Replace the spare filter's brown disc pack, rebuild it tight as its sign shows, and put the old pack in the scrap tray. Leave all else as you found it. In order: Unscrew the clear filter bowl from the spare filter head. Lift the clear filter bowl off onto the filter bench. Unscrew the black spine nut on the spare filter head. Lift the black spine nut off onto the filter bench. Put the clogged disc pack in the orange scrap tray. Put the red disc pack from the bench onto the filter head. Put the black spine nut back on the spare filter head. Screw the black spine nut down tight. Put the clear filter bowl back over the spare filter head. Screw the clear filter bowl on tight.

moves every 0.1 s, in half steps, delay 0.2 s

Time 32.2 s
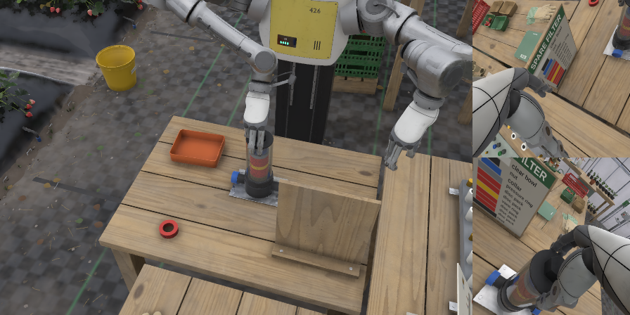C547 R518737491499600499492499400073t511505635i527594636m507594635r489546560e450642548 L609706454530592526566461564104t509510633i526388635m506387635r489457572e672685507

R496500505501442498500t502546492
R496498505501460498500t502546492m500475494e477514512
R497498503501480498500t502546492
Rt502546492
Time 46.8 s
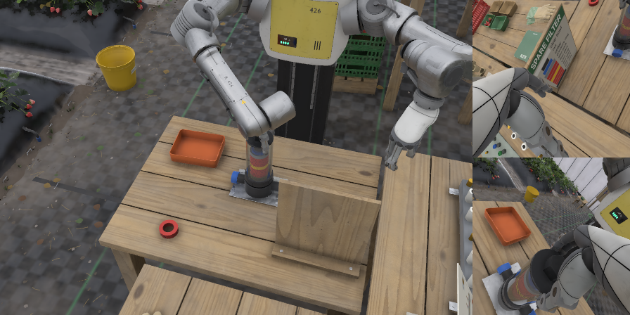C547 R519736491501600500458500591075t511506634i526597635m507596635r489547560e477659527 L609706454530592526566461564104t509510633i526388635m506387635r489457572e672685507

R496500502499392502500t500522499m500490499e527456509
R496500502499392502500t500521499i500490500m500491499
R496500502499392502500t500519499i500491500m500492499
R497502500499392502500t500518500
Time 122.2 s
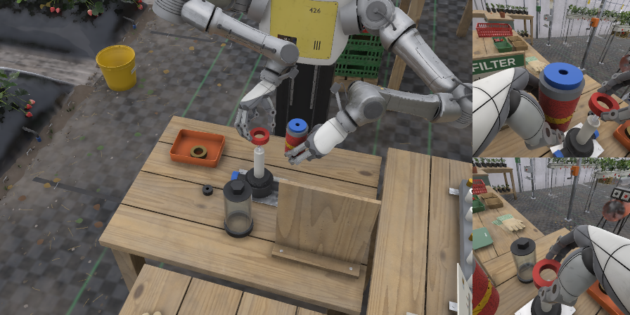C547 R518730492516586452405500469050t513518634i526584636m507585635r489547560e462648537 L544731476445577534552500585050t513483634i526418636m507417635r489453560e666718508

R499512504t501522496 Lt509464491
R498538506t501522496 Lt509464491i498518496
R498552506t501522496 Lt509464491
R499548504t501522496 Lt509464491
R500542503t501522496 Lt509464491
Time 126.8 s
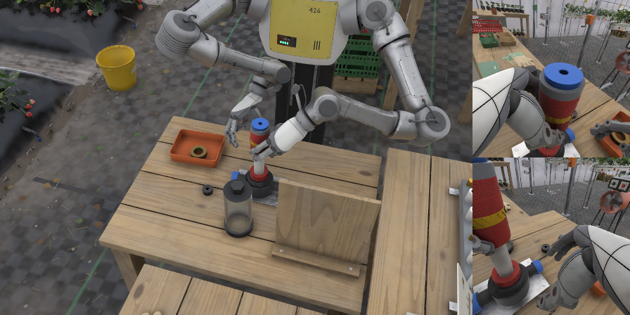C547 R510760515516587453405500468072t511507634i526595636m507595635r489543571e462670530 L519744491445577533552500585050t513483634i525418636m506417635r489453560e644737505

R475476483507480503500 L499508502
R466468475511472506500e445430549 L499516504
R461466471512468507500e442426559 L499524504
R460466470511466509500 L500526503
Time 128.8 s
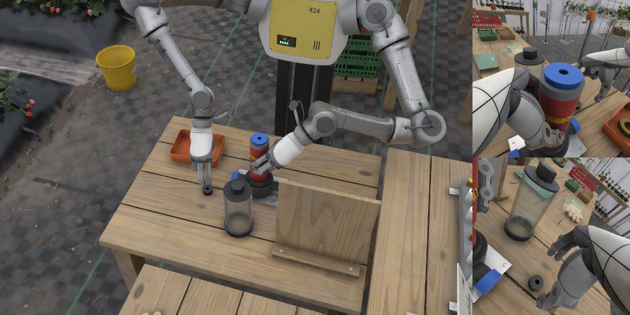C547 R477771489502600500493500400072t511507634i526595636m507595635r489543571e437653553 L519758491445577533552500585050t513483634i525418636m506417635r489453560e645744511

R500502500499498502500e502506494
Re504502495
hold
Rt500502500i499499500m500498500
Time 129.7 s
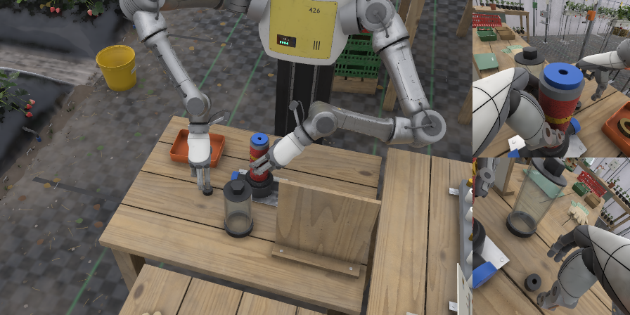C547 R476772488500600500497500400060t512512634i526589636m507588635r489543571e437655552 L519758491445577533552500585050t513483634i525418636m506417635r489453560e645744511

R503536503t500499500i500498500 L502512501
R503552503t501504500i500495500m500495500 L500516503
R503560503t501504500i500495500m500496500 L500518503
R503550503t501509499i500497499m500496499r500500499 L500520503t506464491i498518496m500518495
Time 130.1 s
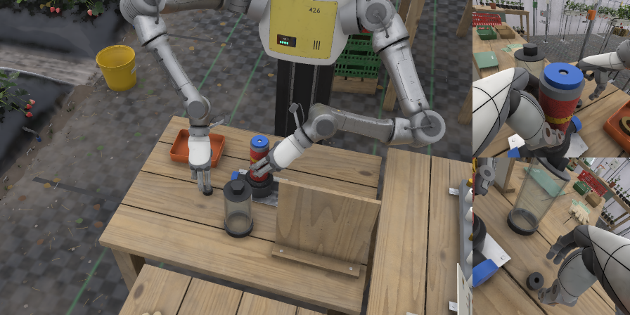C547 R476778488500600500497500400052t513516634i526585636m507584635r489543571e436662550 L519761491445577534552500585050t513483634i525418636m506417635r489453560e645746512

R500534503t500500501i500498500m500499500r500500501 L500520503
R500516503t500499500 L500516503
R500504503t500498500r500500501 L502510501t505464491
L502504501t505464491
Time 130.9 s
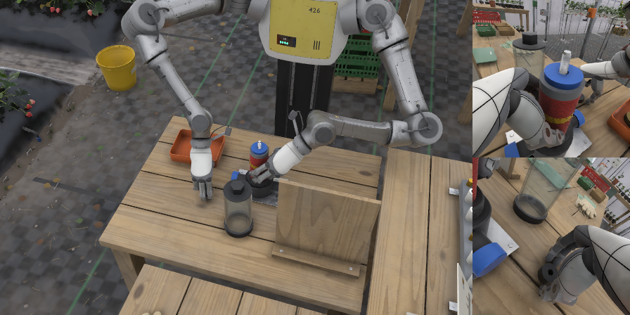C547 R476789488500600500497500400044t514521634i525581636m507581635r489543572e435670548 L519768491445577533552500585050t513484634i525418636m506417635r489453560e645749515

Lt505464491
L503498503t505464491
L503500503t505464491
L502500501t505464491
Lt505464491
Lt505464491
Lt505464491
Rt501503500i500496500m500497500 Lt502481497i499509499m500509498
Rt501507500i500494500m500493500 Lt500499500i500500501m500501500
Rt502509500i500494500m500490500 Lt500501500i500499500m500499500
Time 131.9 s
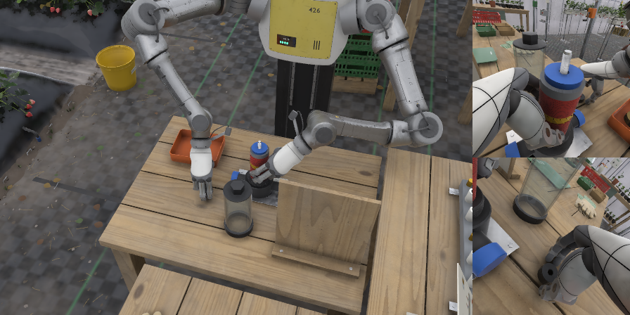C547 R476789488500600500497500400044t514521634i525580636m507581635r489543572e435670548 L519768491445577533552500585050t513484634i525418636m506417635r489453560e645749515

Rt501504500i500494500m500495500
Rt501503500i500495500m500496500 Lt500500499i500499500m500499500
Rt500505499i500497499m500497499r500500499 Li500499500
Rt501517496i499493498m500492497r500500497 Lt499504500i500495500m500495500
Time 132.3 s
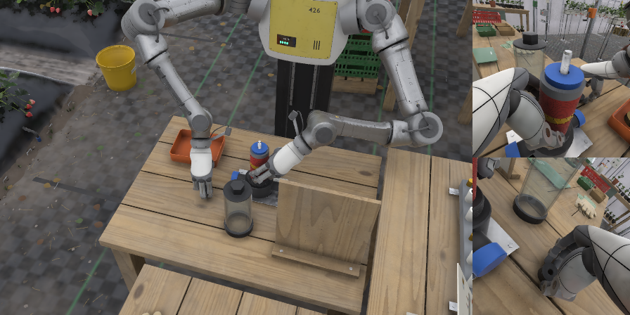C547 R476789488500600500497500400029t515528634i526573636m507573636r489543572e435670548 L519768491445577533552500585054t513486634i525416636m507416635r489453560e645749515

Rt502525492i498489496m499489495 Lt499507500i500493499m500491499r500502505
Rt502522493i499490497m499490496r500500497 L510488498t499508501i500490500m500489500
Rt502521494i499488497m500489497r500500497 L526468487t499508500i500490500m500490500r500501506
R502482504500504500500t501519494i499489497r500500497 L543454475t499508500i500490500m500491500r500501506
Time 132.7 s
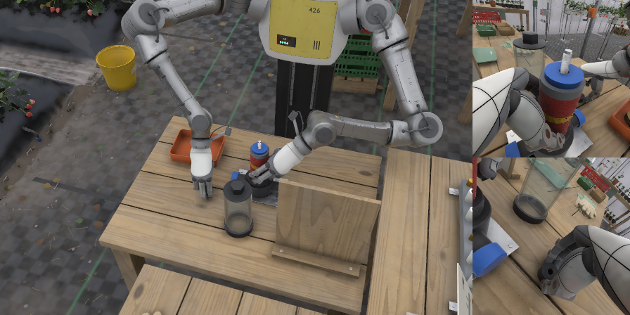C547 R476789488500600500497500400025t515531634i525572635m506571635r489543569e435670548 L519768491445577534552500585065t512491634i525410635m507409635r489455563e646748514

R503454505500508500500t501518495m500490497r500500497 L562448465t499505500i500494500m500495500r500501505
R510426513500512500500t501517495i498491497m499491496r500501497e507442511 L574448459r500501504
R520410529500516500500t501515496i498492498m499492497r500501497e510428516 L579454456
R530408542500518500500t501514496i499492498r500501497 L580458454
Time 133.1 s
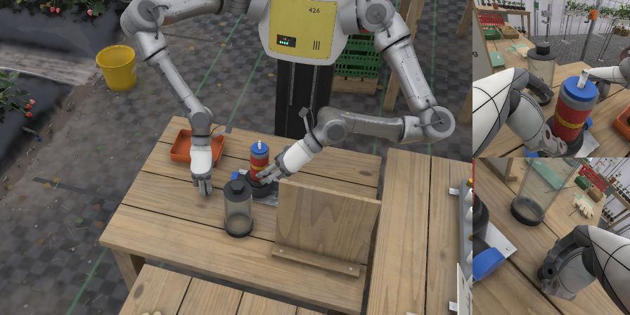C547 R477782489500600500493500400025t515530634i526571635m507571635r489543565e435663551 L530758484445577533552500585085t510499634i525399636m507399635r489456570e658737512

R539414554500518500500t501515496r500501497 L579460453
R544416554502518501500t501515496 L577462452
R549412542503520500500t500515496r500501499 L576462453e551422507
R554410523503520500500t500514496m500493497r500502499 L568466460
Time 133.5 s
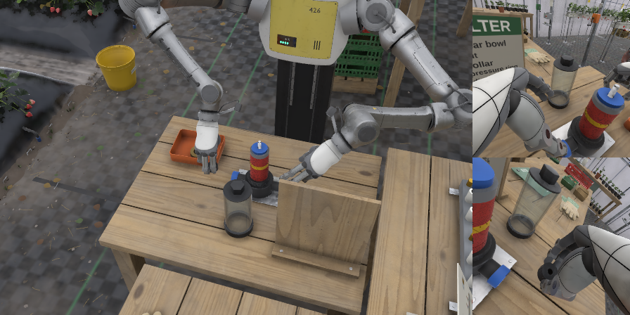C547 R484763498500600499480499402025t515530634i526571635m506571635r489545561e437649556 L547749474445576533552500585085t510500634i525399636m507399635r489456571e672721514

R557410497502520501500t500514496e549442491 L551474472
R557412477500520500500t500514496i499493498e558446485 L532484482
R555418460501518498500t500514496m500493498e558454482
R562430458501518498500t500516496i499492498
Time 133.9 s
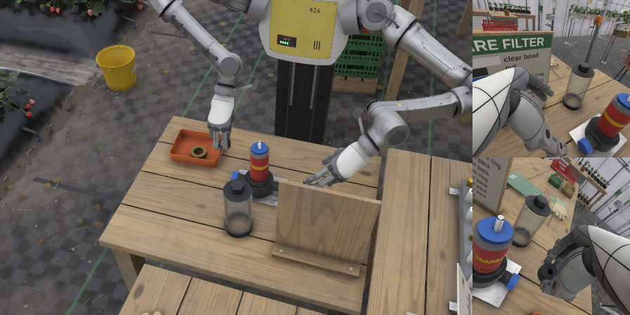C547 R495743500500600499465499406025t515530634i526571635m506571635r489547560e446636555 L561743465445576533552500585085t510500634i525399636m507399635r489456571e679710516

R576448466500518500500t500516496
R578470480500516500500t500516495m500492497
R567490497500512500500t500516496i498492498
R542500505500508500500t500515496m500493497
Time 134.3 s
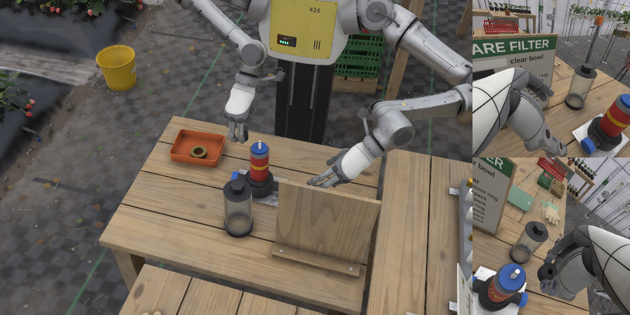C547 R511730492500600500452500412025t515530634i526571635m507571635r489547560e461630548 L561743465445577533552500585085t510500634i525399636m507399635r489456571e679710516

R516500505t500515496 L497496503
R500500503498500499500t500515496
Rt500515496
Rt500515496
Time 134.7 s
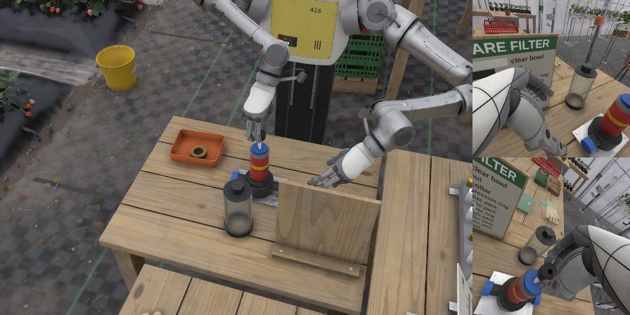C547 R519730492500600500447500415025t515530634i525571635m507571635r489547560e467630545 L562743465445577533552500585085t510500634i525399636m507399635r489456571e679710516

Rt500516496
R499500504t500516496
R498512506t500516496
R496524505t500516496 L497498503
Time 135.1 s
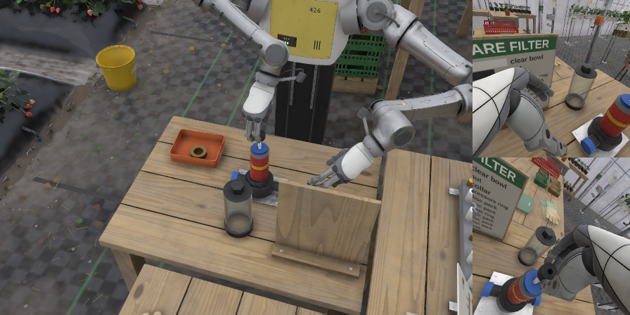C547 R518730491500600500448500415025t515530634i525571635m507571635r489547560e467630545 L562743465445577533552500585085t510500634i525399636m507399635r489456571e679710516

R497526503t500515496e511514486
R499524502t500515496
R500524503t500515496i499493498m500493498
R497526503500502500500t500515496
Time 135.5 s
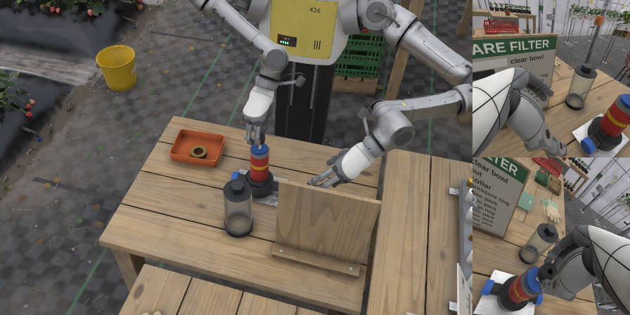C547 R518735492500600500448500415025t515530634i525571635m507571635r489547560e468633543 L562743465445577533552500585085t510500634i525399636m507399635r489456571e679710516

R497516503500510500500t500514496
R499504502500522500500t500514496
R497500500500542500500t500514496
R497500500500562500500t500515496
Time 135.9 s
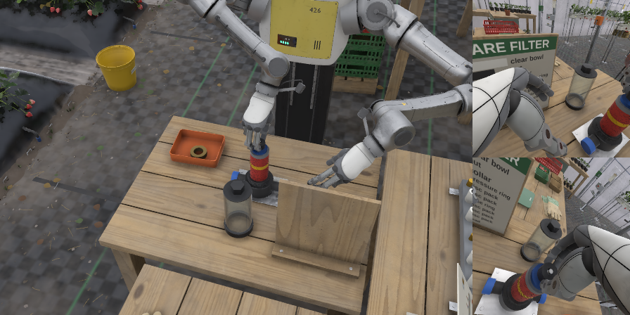C547 R518739492500600500443500418025t515530634i526571635m507571635r489547560e471635540 L562743465445577533552500585085t510500634i525399636m507399635r489456571e679710516

R499502502500582500500t500517496
R499500502500596500500t500517495e558530467
R499500502502602501500t500517495
R499500502502604501500t500517495
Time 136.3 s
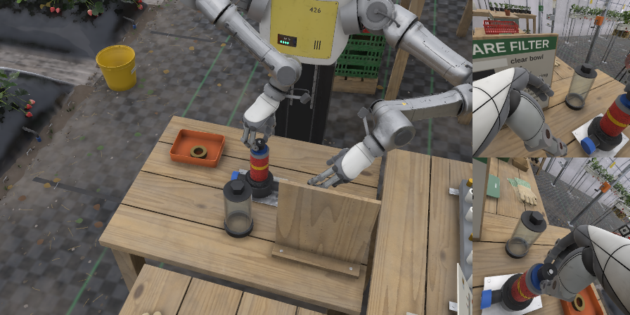C547 R518739492501600500410501457025t515529634i525571635m507570635r489547560e480639534 L562743465445577533552500585085t510500634i525399636m507399635r489456571e679710516

R497500500500604500500t500517495
R496500502500604500500t500517495i499493498
R497500503500604500500t500517495m499492497e502548481
R499500502500604500500t500517495
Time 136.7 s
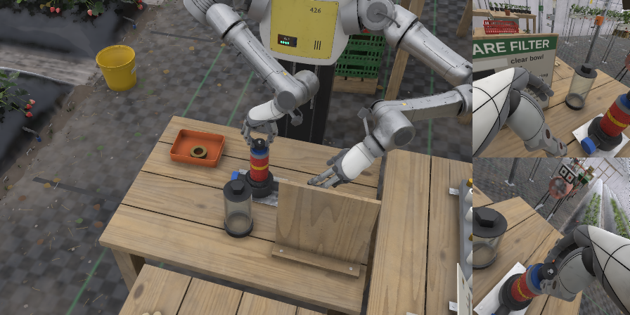C547 R518739492500600500406500533025t515530634i525571635m507571635r489547560e485649529 L562743465445577533552500585085t510500634i525399636m507399635r489456571e679710516

R497500503498604499500t500518495i499492498
R496500502498604499500t500518495
R497500503500604500500t500519495i499491498m500492497e455532502
R497500503501604498500t500519495
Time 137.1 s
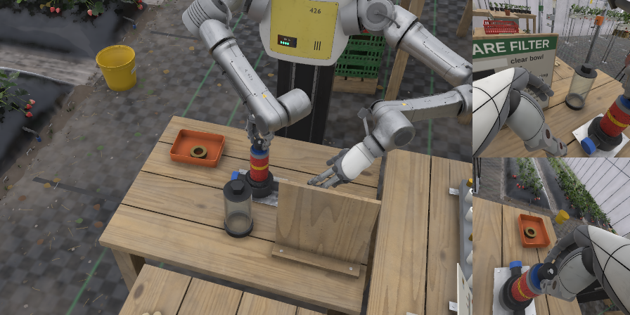C547 R518739491500600499457500590025t515530634i526571635m506570635r489547560e480657527 L562743465445577533552500585085t510500634i525399636m507399635r489456571e679710516

R497500503500604497500t500519495
R497500503498604499500t499518495
R497500503498604499500t499517495i498492498e420498536
R497500503500604497500t499516496m500493498
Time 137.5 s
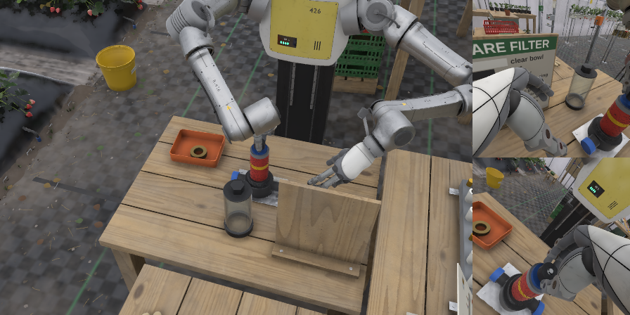C547 R518739491499600500533500594025t515530634i526571635m506570635r489547560e465660531 L562743465445577533552500585085t510500634i525399636m507399635r489456571e679710516

R497500503500604497500t499515496i499493498
R497498503500604497500t499515496m500494498e430476554
R497498503497604497500t499515496
R499500502497602497500t499514496
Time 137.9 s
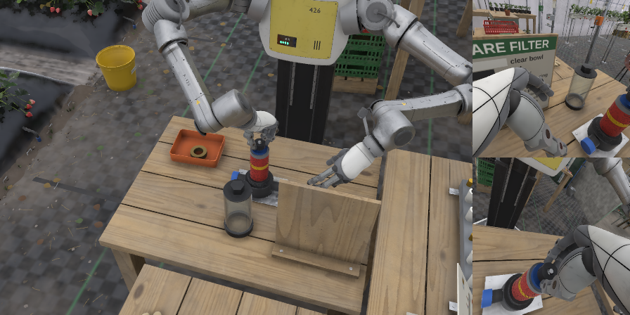C547 R518739491499600501590501544025t515530634i526571635m507570635r489547560e449655542 L562743465445577533552500585085t510500634i525399636m507399635r489456571e679710516

R499498502500594497500t499515496i499494499
R499498502498582499500t499515496
R499498502498562499500t499515496
R499498502498544499500t499515496
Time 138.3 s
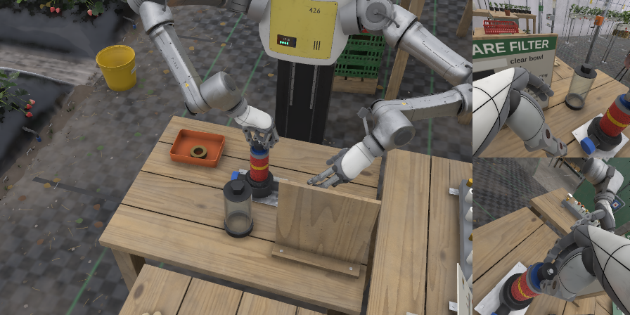C547 R518739492500600501596501473025t515530634i526571635m507570635r489547560e444645552 L562743465445577533552500585085t510500634i525399636m507399635r489456571e679710516

R499498502498522499500t499514496
Rt499514496m500495498
Rt499513496
Rt499513496
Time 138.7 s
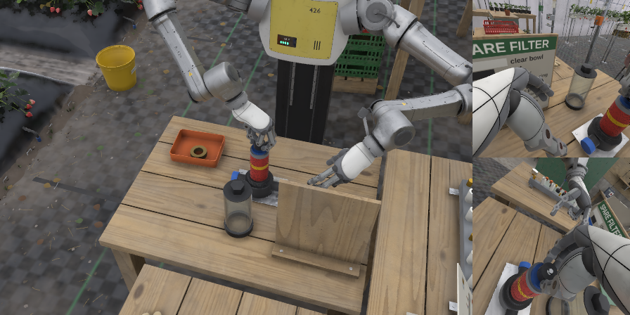C547 R518739492500600500585500448025t515530634i526571635m507570635r489547560e445640553 L562743465445577533552500585085t510500634i525399636m507399635r489456571e679710516

Rt499510498i499496499m500496499
R499498502499498502500t500503500i500499500m500499500
R499496502499494502500t500500501i500501500m500501500
R499496502500482500500t500499500
R499498502500470500500i500501500m500501500
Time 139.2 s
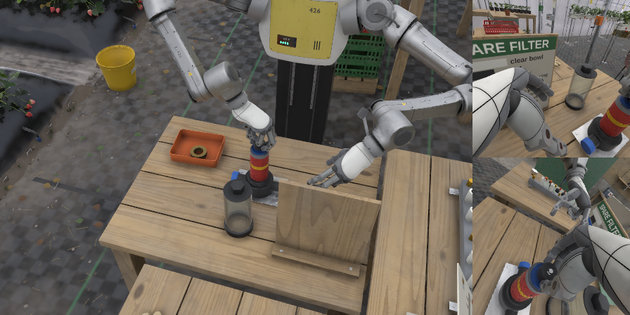C547 R518739491500600500586500449027t515529634i526572636m507571635r489547560e445640553 L562743465445577533552500585085t510500634i525399636m507399635r489456571e679710516

R499500504500448500500t500500499i500501500m500501500
R499500504500426500500t500498500i500503500m500503500
R499498502501408498500t499495500i500506500m500506500r500498503
R500498503503398500500t499494500i499505500m500506500r500497507
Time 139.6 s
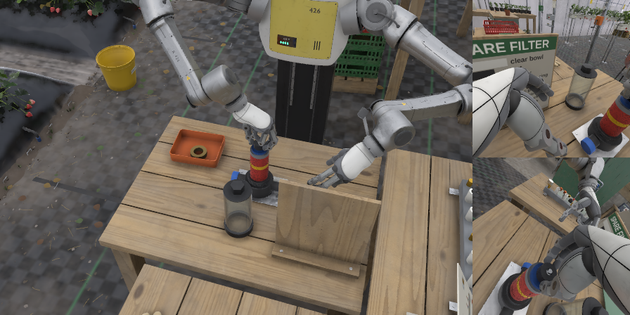C547 R518739491499600499598500478030t515527634i526573636m507573635r489547560e443649550 L562743465445577533552500585085t510500634i525399636m507399635r489456571e679710516

R500500503502396501500t500497500m500504500r500497507e561540437
R500500503500394500500i499500500m500501500r500499507
R502498504500394500500t500501500
R502498504500394503500r500500503
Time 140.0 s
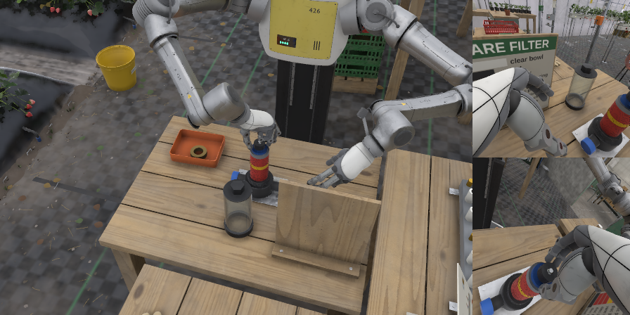C547 R518739491500600499586500552040t514522634i526579636m507579635r489544567e453658538 L562743465445577533552500585085t510500634i525399636m507399635r489456571e679710516

R500498503500394503500e597508453
R500498503500394503500
R500498503499394504500r500500501
R500498503499392504500
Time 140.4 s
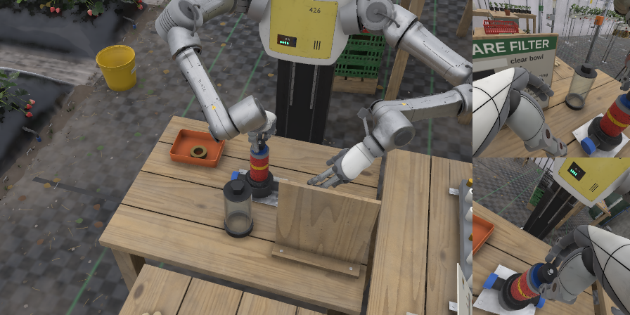C547 R518739491502600500522500598039t514523634i525578636m507579635r489544571e471660529 L562743465445577533552500585085t510500634i525399636m507399635r489456571e679710516

R499498504500392503500e563474492
R499498504499394502500
R499498504499394502500
R500498503499394502500
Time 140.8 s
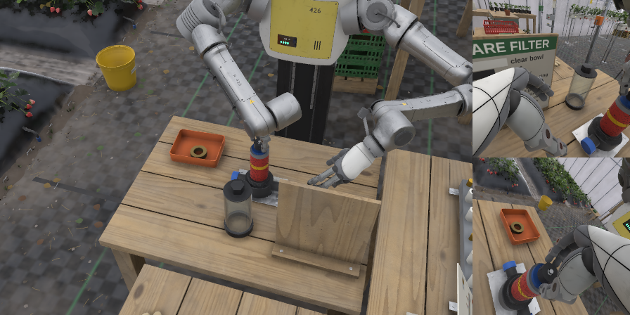C547 R518739491501600500444500583039t514523634i525578636m507579635r489544571e482654527 L562743465445577533552500585085t510500634i525399636m507399635r489456571e679710516

R499498502497394503500e513454516
R499498502499394502500
R499498504499394502500
R499498504498394499500
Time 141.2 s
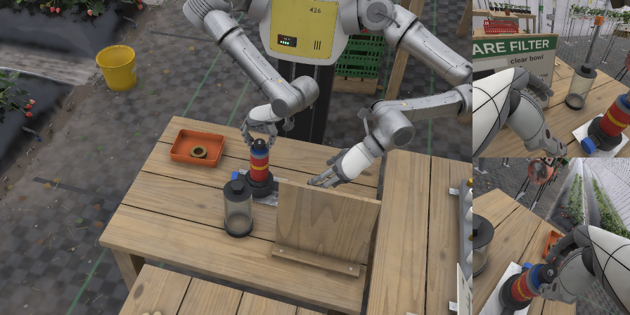C547 R518739491500600500401500517039t514523634i525578636m507579635r489544571e484645531 L562743465445576533552500585085t510500634i525399636m507399635r489456571e679710516

R497496503498394499500e456464532
R497498503498394499500
R499498504500394500500
R499498504500396500500
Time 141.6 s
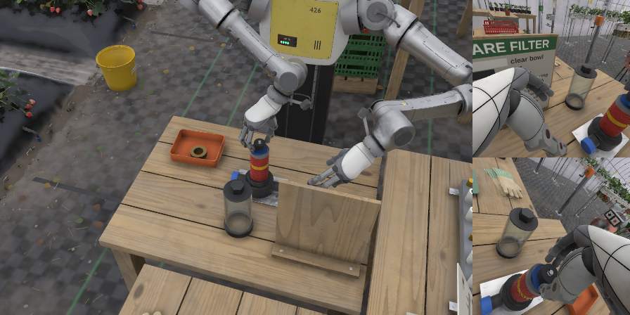C547 R518739491500600500420500439039t514523634i525578636m507578635r489544571e474637538 L562743465445576533552500585085t510500634i525399636m507399635r489456571e679710516

R499498504498396499500e412500545
R499498504500396497500
R499498504500406497500
R497498503500420497500e446512531
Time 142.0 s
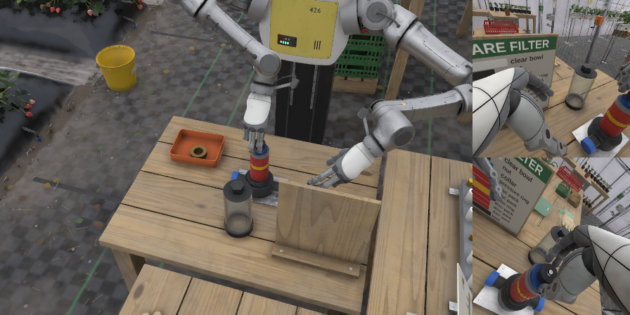C547 R518739491499600500489500401039t514523634i525578636m507578635r489544571e456636547 L562743465445576533552500585085t510500634i525399636m507399635r489456571e679710516

R497498503500440497500
R500498500500460497500
R499498502501480496500
hold
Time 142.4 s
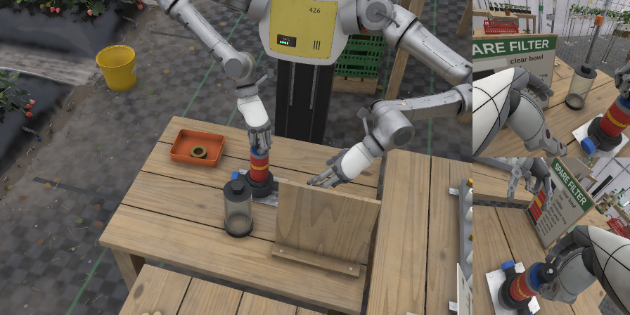C547 R518739492498600500542500409039t514523634i525578636m507578635r489544571e447638552 L562743465445577533552500585085t510500634i525399636m507399635r489456571e679710516

R497500503
R500500503500500500500
hold
Rt500501500i500497500m500498500
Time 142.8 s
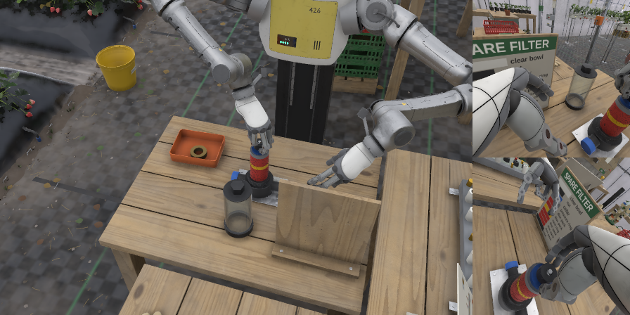C547 R518739491500600500547500412039t514523634i525578636m507578635r489544571e446639553 L562743465445577533552500585085t510500634i525399636m507399635r489456571e679710516

Rt501505500i500494500m500495500
Ri500494500m500495500
R497500503500502500500i500495500m500495500
R497500503500504500500t501503500m500496500
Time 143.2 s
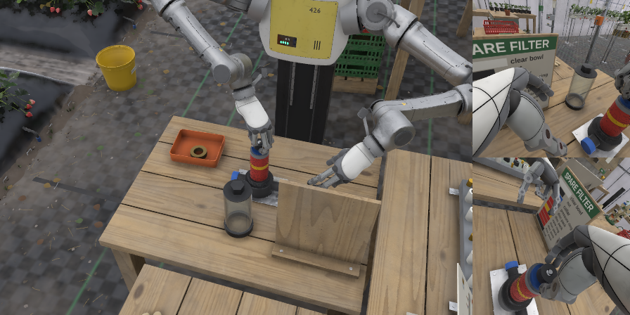C547 R518739491500600500548500412033t514526634i525574636m507575635r489544571e446639553 L562743465445577533552500585085t510500634i525399636m507399635r489456571e679710516

R499498504500510500500t501511497i499493498m500495498r500500499
R499500504500520500500t502521494i499488496m499491496r500500497
R499500504500540500500t502522494i498487496m499491496
R500498503500562500500t501520494r500500497e542486477
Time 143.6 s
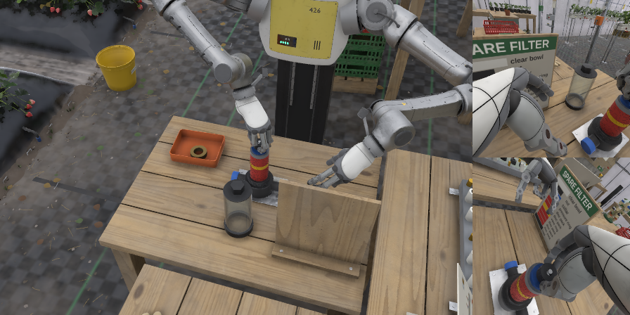C547 R518739491500600500542500409026t515529634i526572636m507571635r489544571e448638552 L562743465445577533552500585085t510500634i525399636m507399635r489456571e679710516

R502498501500584500500t501522493i498486496m500492497r500500497
R502498501499600502500t502523493r500500497
R502498501499608502500t502524492i498484495m500491497r500500497e594494450
R502498501499610502500t501523493i498486496m500492497r500501497
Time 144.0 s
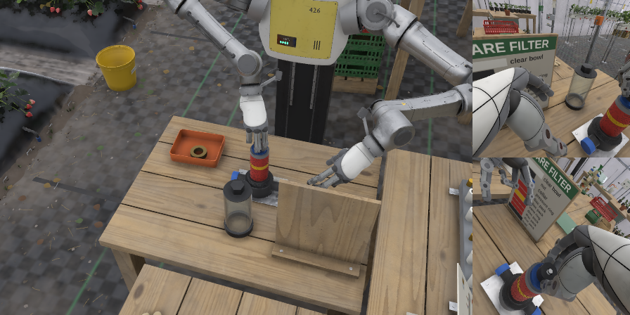C547 R518739492501600501491501400024t515530634i526571635m506569634r489544567e459636546 L562743465445577533552500585085t510500634i525399636m507399635r489456571e679710516

R502498501500610503500t501521494i498487496m500493498r500501497
R500498500500610503500t501518495i498489497m500495498r500501497
R500498500500610503500t501516496i498490498m500496499r500501497e567532462
R500498500500608500500t500514496i498491498m501497499
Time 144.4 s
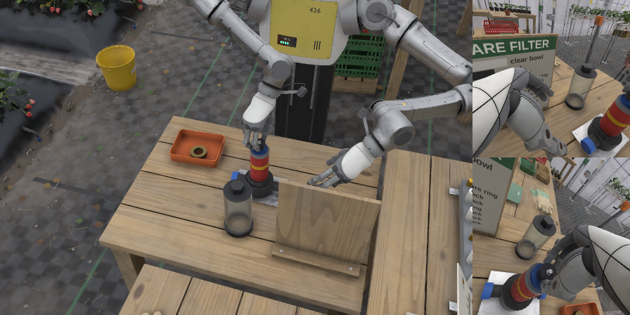C547 R518739492501600500421501439024t515529634i527571635m506569634r489545563e477638536 L562743465445577533552500585085t510500634i525399636m507399635r489456571e679710516

R500498500500608500500t500512497i498492498m501498499r500501499
R498498499500610500500t500510498r500501499
R498498499500610500500t500509498i498493498m500498499e514548476
R498498499500610500500t500509498
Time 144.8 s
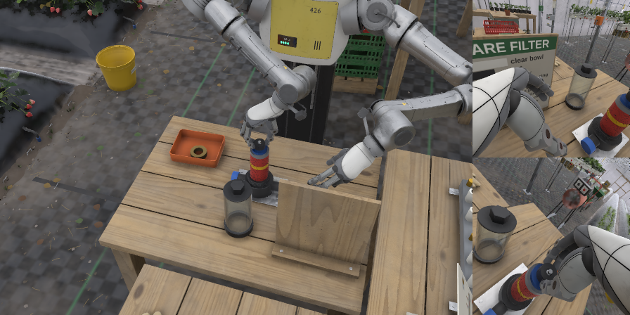C547 R518739492500600500401500517025t515529634i526571636m507570635r489546561e485647530 L562743465445577533552500585085t510500634i525399636m507399635r489456571e679710516

R499498502500610500500t500509498m500498500
R497498500501608498500t500509498m500497499
R497498500500608497500t500511498i499491498m500496499
R496498502498610499500t500510498e442528508
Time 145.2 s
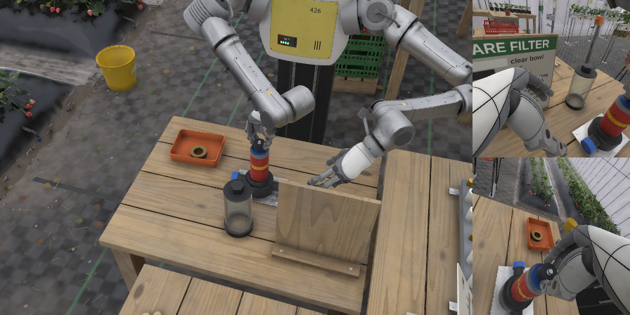C547 R519739492499600500446500584026t515529634i526571636m507571635r489546560e481656527 L562743465445577533552500585085t510500634i525399636m507399635r489456571e679710516

R496498502498610499500t500510498
R497498500500610497500t500509498i499492498m500497499
R496498502500610497500t500508498i499493498m500498499e418500534
R496498502500610497500t499507498i499494498
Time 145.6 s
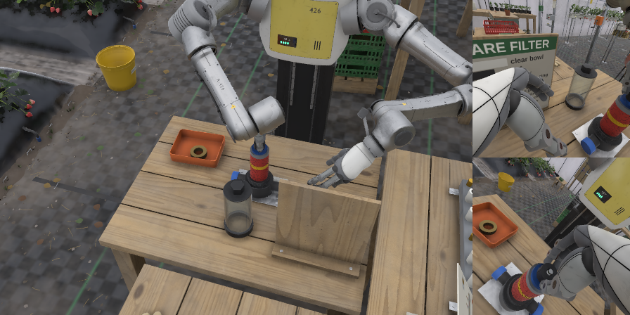C547 R519739492499600500525501597025t515529634i526571636m507570635r489546560e467660530 L562743465445577533552500585085t510500634i525399636m507399635r489456571e679710516

R496498502500612497500t499506498r500500501
R496498502500612497500t499507498
R497496503497610497500t500510498i498492498e434466560
R497496503497608497500t500515496i498490497m500495498
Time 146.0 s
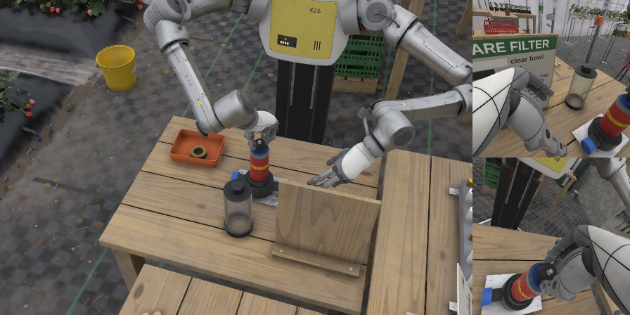C547 R518739491499600501589501546026t515529634i526571636m507571635r489546560e449656541 L562743465445576533552500585085t510500634i525399636m507399635r489456571e679710516

R497496503498598499500t501517495i498489497m500494498
R497496503498582499500t501517495
R497498503497562497500t500516496
R497498503497542497500t500516496r500500499
